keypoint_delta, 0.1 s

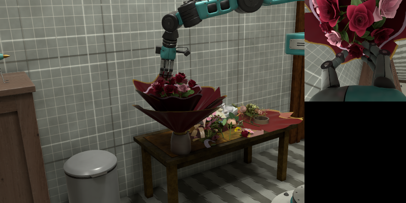R 45 207 1278, -17 94 29, -2 29 -96, 34, tips 0 -24 121, 19 22 123, 0 24 123, -19 20 123. Camera 604, -1 25 97, 100 6 0

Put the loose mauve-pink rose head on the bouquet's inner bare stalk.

R502503494493495506495497516t500501500i500500500m500498500r500500500
